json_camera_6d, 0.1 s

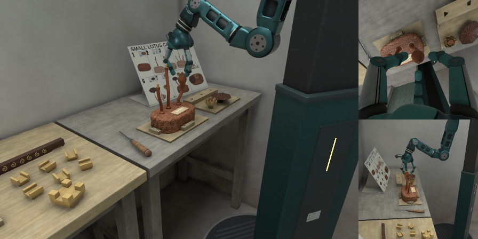R 11 -191 987, 6 89 45, 100 -5 -3, 51, tips 0 -34 153, 29 17 152, -29 17 152. Base. Camera 443, -1 -91 -42
{"arm": {"position": [0.011, -0.191, 0.987], "rotation": [-0.001, -0.451, 0.893, 0.998, -0.051, -0.025], "gripper": 0.051, "thumb": [0.000, -0.034, 0.153], "index": [0.029, 0.017, 0.152], "middle": [-0.029, 0.017, 0.152]}, "base": [0.000, 0.000, 0.000]}

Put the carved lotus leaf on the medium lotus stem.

{"arm": {"position": [0.015, -0.191, 0.991], "rotation": [0.013, -0.450, 0.893, 0.998, -0.046, -0.037], "gripper": 0.052, "thumb": [0.000, -0.035, 0.153], "index": [0.030, 0.018, 0.152], "middle": [-0.031, 0.018, 0.152]}, "base": [0.000, 0.000, 0.000]}
